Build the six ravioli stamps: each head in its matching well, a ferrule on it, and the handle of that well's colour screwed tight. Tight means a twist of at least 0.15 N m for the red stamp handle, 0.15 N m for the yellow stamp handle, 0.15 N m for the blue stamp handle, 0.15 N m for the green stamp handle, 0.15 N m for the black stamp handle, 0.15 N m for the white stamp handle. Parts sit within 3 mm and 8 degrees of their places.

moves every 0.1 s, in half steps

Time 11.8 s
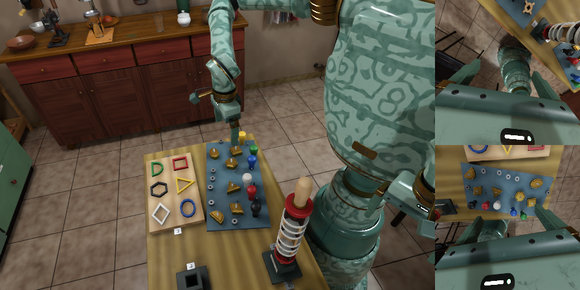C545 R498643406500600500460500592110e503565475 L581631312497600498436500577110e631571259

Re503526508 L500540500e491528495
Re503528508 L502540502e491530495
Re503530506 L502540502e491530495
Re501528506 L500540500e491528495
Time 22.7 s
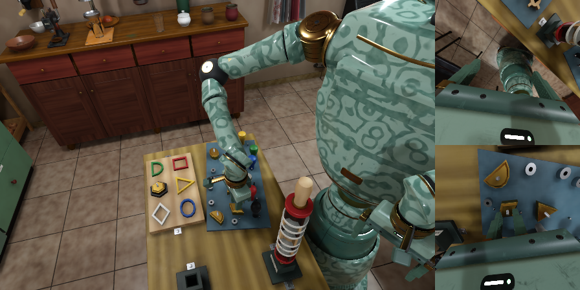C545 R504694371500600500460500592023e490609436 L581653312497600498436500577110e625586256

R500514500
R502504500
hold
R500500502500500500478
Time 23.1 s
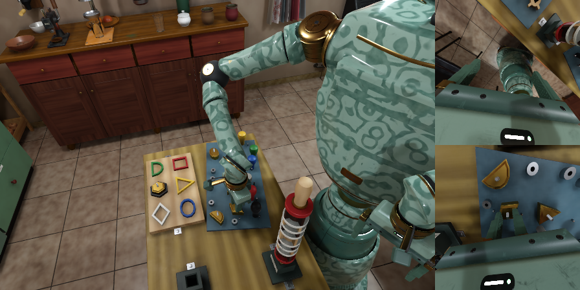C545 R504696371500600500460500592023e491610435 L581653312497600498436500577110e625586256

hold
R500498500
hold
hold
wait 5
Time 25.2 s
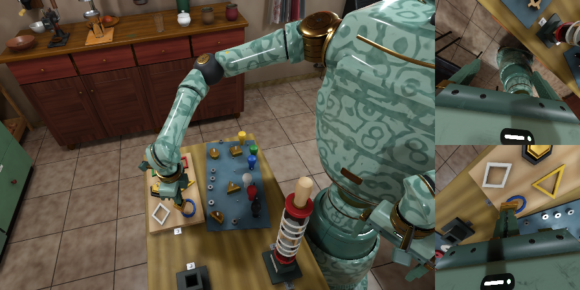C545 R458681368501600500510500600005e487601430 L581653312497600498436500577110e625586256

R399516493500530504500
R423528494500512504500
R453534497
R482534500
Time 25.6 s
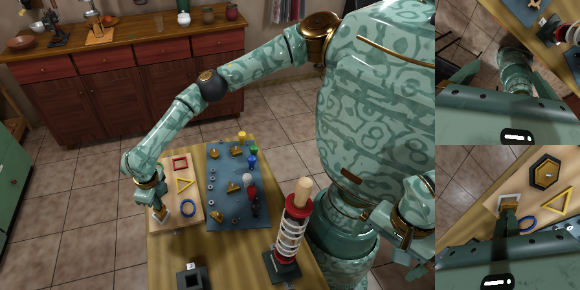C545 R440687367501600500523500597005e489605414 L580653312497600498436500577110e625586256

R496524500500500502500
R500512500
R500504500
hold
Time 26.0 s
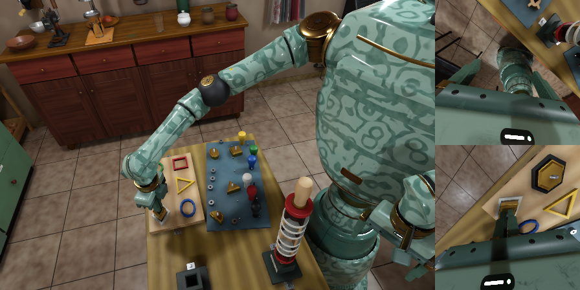C545 R440690367500600500523500597005e491608411 L581653312497600498436500577110e625586256

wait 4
R502498502
hold
hold
hold
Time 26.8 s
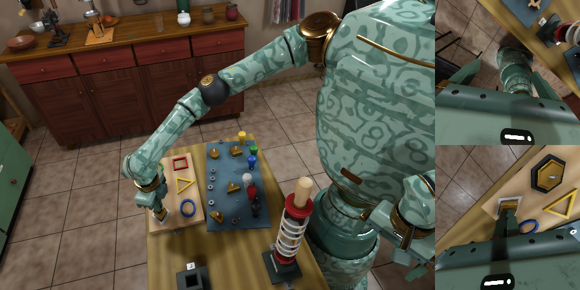C545 R440690367500600500523500597005e490608412 L581653312497600498436500577110e625586256

R500502500
R500504500500502500500
R502508500
R502510500
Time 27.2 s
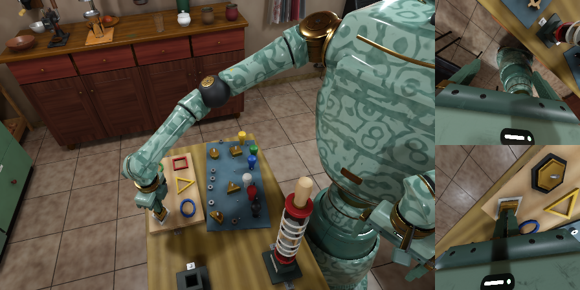C545 R440691367500600500524500597005e491608411 L581653312497600498436500577110e625586256

R500512502
R500512500
R500506500
hold
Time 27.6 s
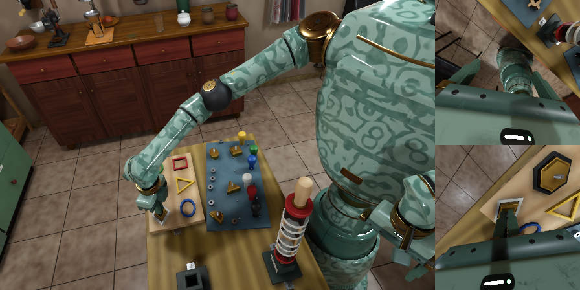C545 R440693367500600500524500597005e492610409 L581653312497600498436500577110e625586256

hold
R500500500500500500518
hold
hold
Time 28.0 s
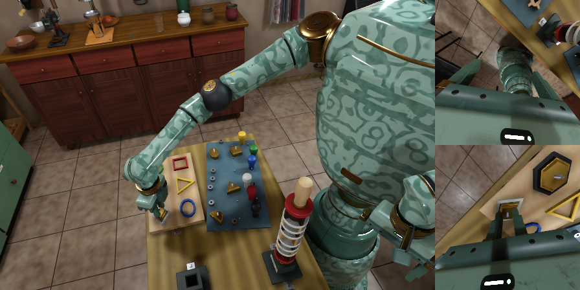C545 R440693367500600500524500597023e492610408 L581653312497600498436500577110e625586256

hold
R502490500
R502478500
R510462501
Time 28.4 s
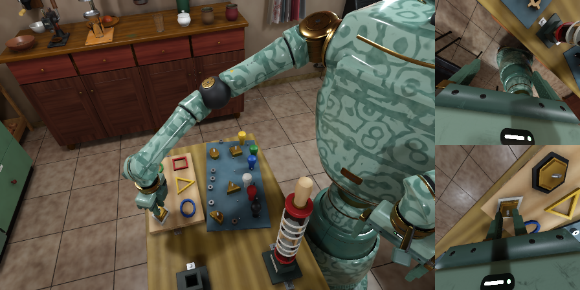C545 R440690367500600500524500597023e491609410 L581653312497600498436500577110e625586256

R526448499e476462559
R550454501500496500500e479462567
R578474500500492500500e487474566
R598492497500486500500
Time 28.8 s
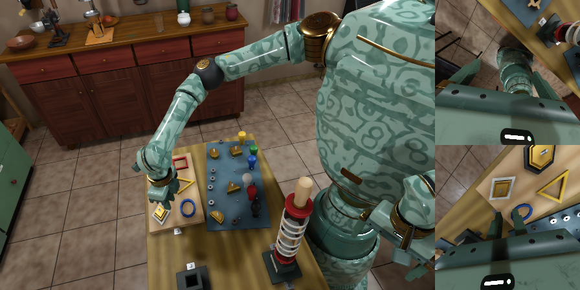C545 R453683367499600500520500598023e487602424 L581653312497600498436500577110e625586256

R608504498500480498500
R610510498500478498500
R614514498500478498500
R606514497500480498500
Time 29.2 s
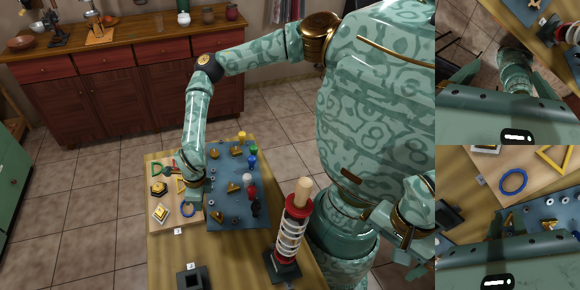C545 R478685366499600499504501600023e487602432 L581653312497600498436500577110e625586256

R590516496502486498500
R568520499
R540524500
R518520500
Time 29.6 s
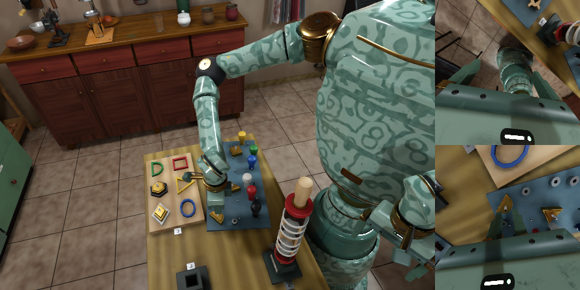C545 R490689366500600500500500600023e488605432 L581653312497600498436500577110e625586256

hold
R502500500
hold
hold
R494500497498490500500
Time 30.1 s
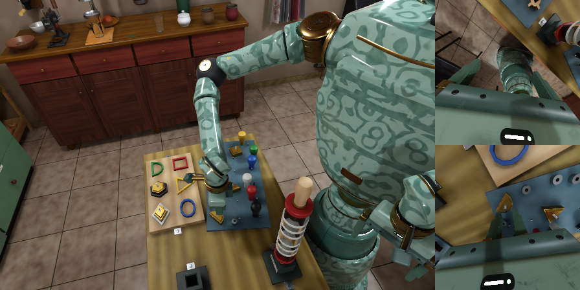C545 R490690365500600500500500600023e488605431 L581653312497600498436500577110e625586256

R487500493498482500500
R491500495500488500500
hold
R500498500
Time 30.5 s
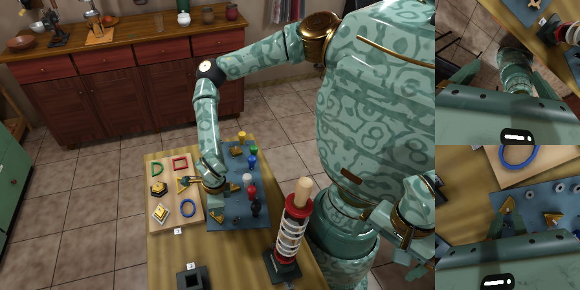C545 R488690364500600500491500600023e488605431 L581653312497600498436500577110e625586256

hold
R500500500
R500510500
R500522502
R500526502
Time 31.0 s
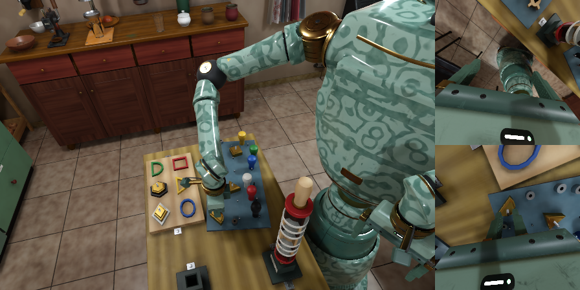C545 R488692364500600500491500600023e489607430 L581653312497600498436500577110e625586256

R502524500
R502514500
hold
hold
R500500500500500500478
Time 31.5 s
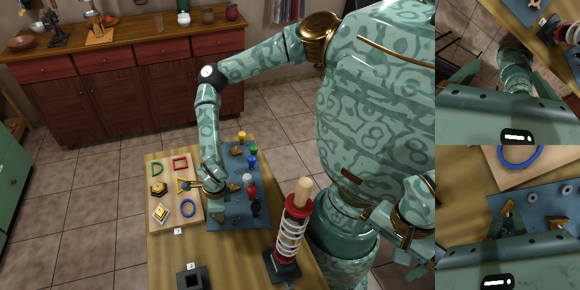C545 R488696364500600500491500600023e489608429 L581653312497600498436500577110e625586256

hold
hold
hold
hold
hold
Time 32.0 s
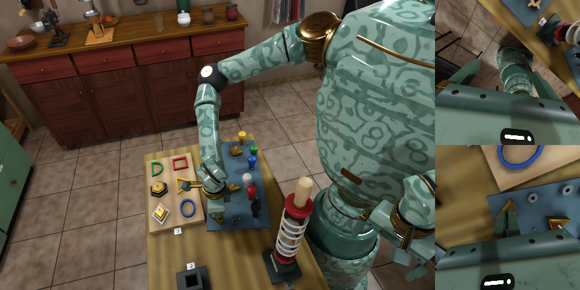C545 R488696364500600500491500600005e489609429 L581653312497600498436500577110e625586256

hold
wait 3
R500484502
R496468504
R482458516
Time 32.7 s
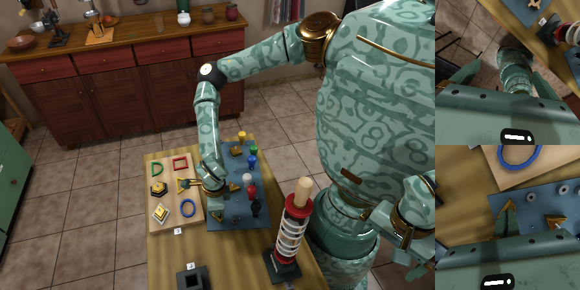C545 R488693365500600500491500600005e489607430 L581653312497600498436500577110e625586256

R465458532500502500500
R441470553500508500500
R423488569500516500500
R416496575500524500500
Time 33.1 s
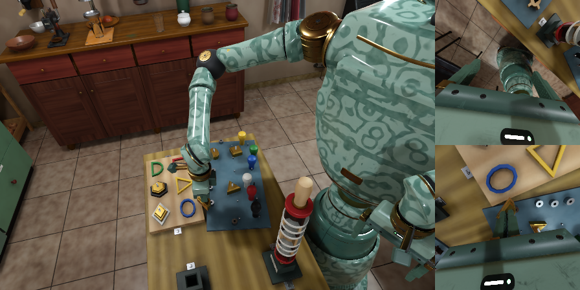C545 R478687373500600500496500600005e488602440 L581653312497600498436500577110e625586256

R416498577500528500500e504482542
R416496577502530500500e504482534
R416496575502532502500e505488526
R414496576500532502500
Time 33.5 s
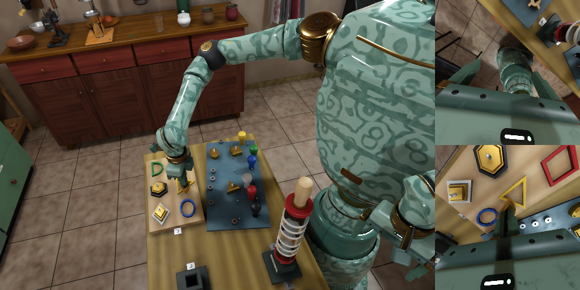C545 R459686390501600500517500598005e490598448 L581653312497600498436500577110e625586256

R416496575500530500500
R416496577500528500500
R416496575500526502500
R423498569500518502500
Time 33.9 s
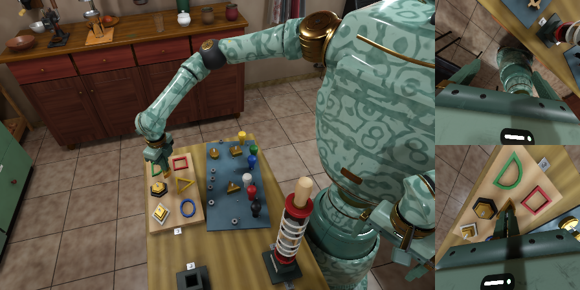C545 R438686409501600499542500591005e490599449 L581653312497600498436500577110e625586256

R438504557500510502500
R460514537
R480520518
R493516507
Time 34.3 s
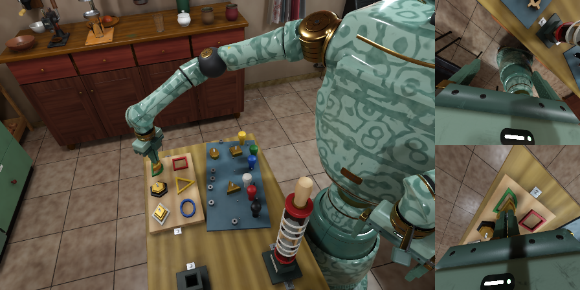C545 R428688418500600499546501589005e489603443 L581653312497600498436500577110e625586256

R498508500
R500502498
hold
hold
R502502500
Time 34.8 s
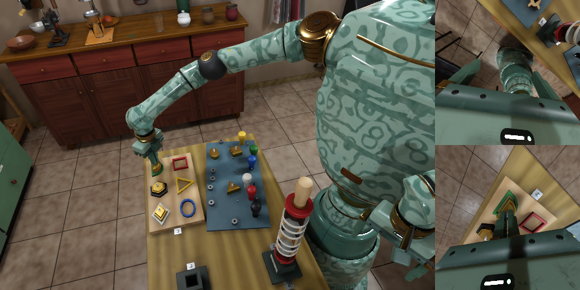C545 R428690418500600500545500589005e490604441 L581653312497600498436500577110e625586256

R502504500
R500508500
R500512500
R502514500
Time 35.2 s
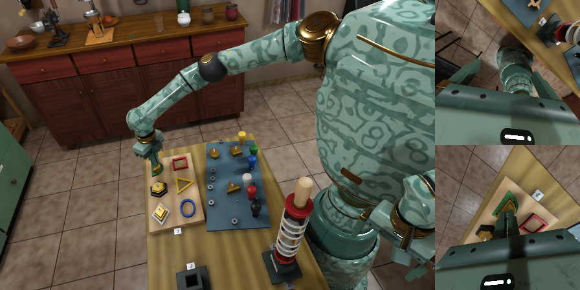C545 R428692418500600500546501589005e490605440 L581653312497600498436500577110e625586256

R502512500
R502506500
hold
hold
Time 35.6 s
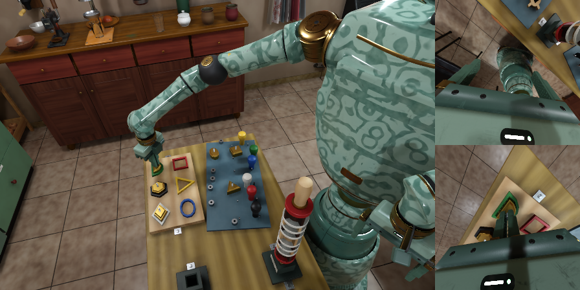C545 R428694418500600500546501589005e490607438 L581653312497600498436500577110e625586256

R502500500500500500517
hold
hold
hold
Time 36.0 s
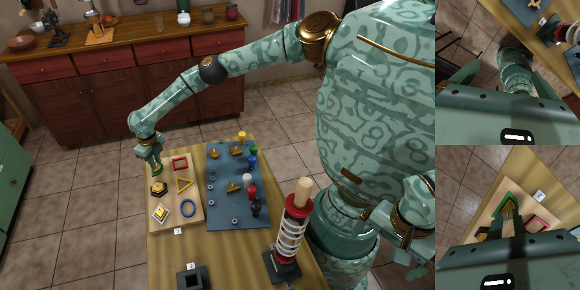C545 R428694418500600500545500589022e490607439 L581653312497600498436500577110e625586256

R500490502
R500474500
R506456501
R519442506
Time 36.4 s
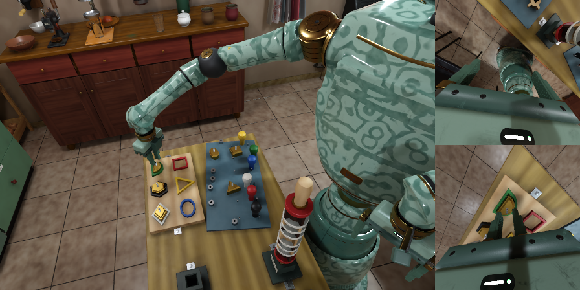C545 R429687419499600500546500589022e490603443 L581653312497600498436500577110e625586256

R544448513500498500500e508450578
R581476523500494498500
R606498529500486498500
R616506532500478498500
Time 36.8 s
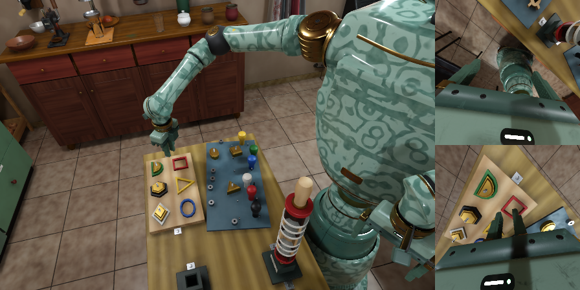C545 R447682423499600500539500592022e494594462 L581653312497600498436500577110e625586256

R620508533500474498500
R618508534500474498500
R620508533500474498500
R620508533500472498500
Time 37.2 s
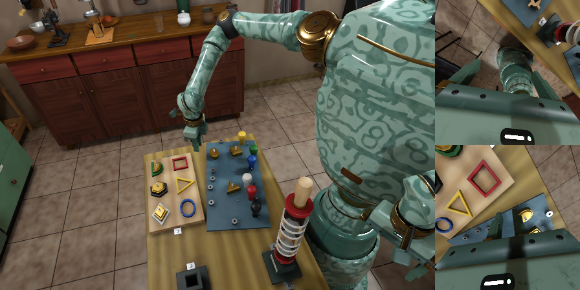C545 R473684430499600500520500598022e504587478 L581653312497600498436500577110e625586256

R620508531500472498500
R620510531500474498500
R612510530500480498500
R602510527502486498500
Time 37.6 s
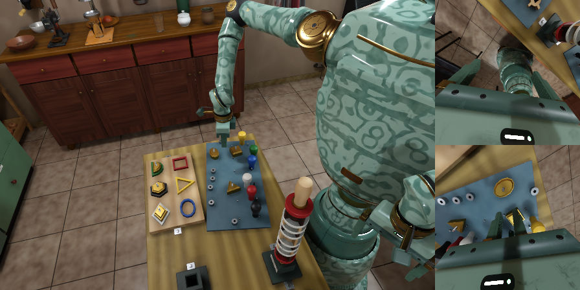C545 R498686437500600500502500600022e512581486 L581653312497600498436500577110e625586256

R577516522502492500500
R544524513
R521522506
hold
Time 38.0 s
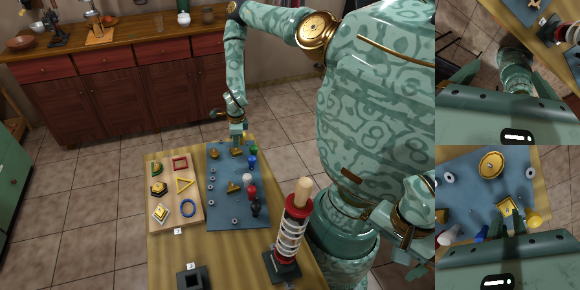C545 R507690439500600500500500600022e513581486 L581653312497600498436500577110e625586256

hold
hold
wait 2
R498500500
hold
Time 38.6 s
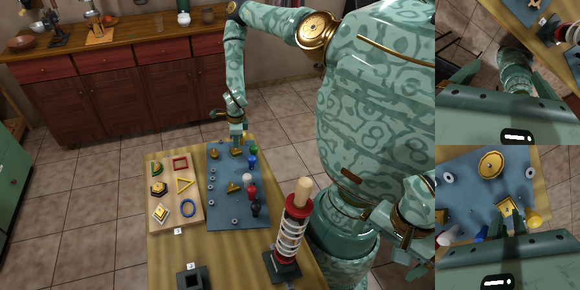C545 R507690439500600500500500600022e513581486 L581653312497600498436500577110e625586256

hold
hold
R500510500
R500522500
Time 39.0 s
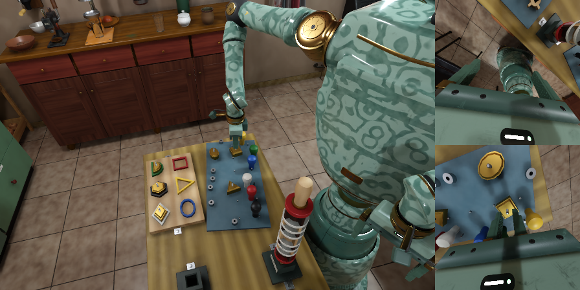C545 R506692439500600500500500600022e512581486 L581653312497600498436500577110e625586256

R502526500
R502522500
R500512500
R500504500
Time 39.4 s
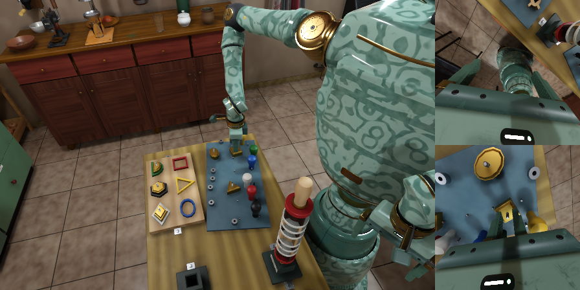C545 R506696439500600500500500600022e510585484 L581653312497600498436500577110e625586256

hold
R500498500500500500478
R500498500
hold
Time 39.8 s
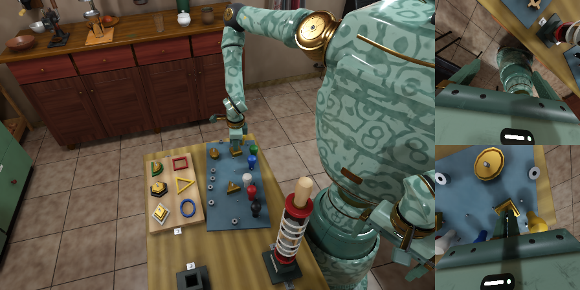C545 R506696439500600500500500600005e510585484 L581653312497600498436500577110e625586256

hold
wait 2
R500484500
R500466500
R492446497
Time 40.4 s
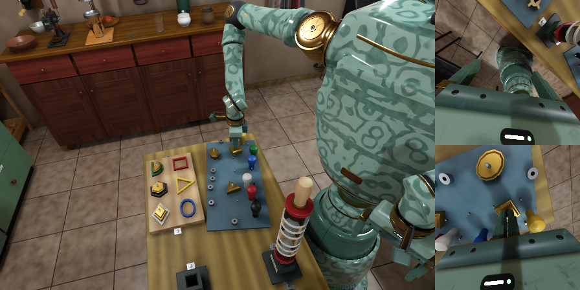C545 R506693439500600500500500600005e512582485 L581653312497600498436500577110e625586256

R479434494e527468525
R454444487e518484514
R427462480498502498500
R405482474500506498500
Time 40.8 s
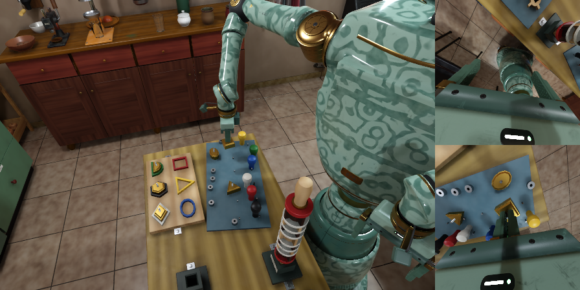C545 R496681437500600500501500600005e515578488 L581653312497600498436500577110e625586256

R392498469500508500500
R388502466500508502500
R388502468500510502500
R390502470500510502500
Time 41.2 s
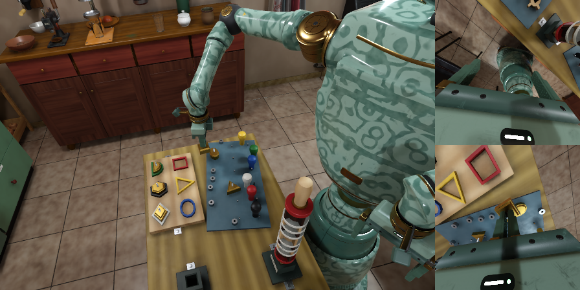C545 R475681430501600500506500600005e505586479 L581653312497600498436500577110e625586256

R396506471500508502500
R413518475
R432528481
R461534490e480520462
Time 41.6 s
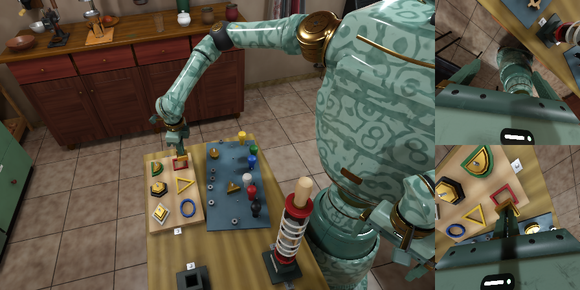C545 R452685424501600500511500599005e497593467 L580653312497600498436500577110e625586256

R486532498
R496522500
R500510502
hold
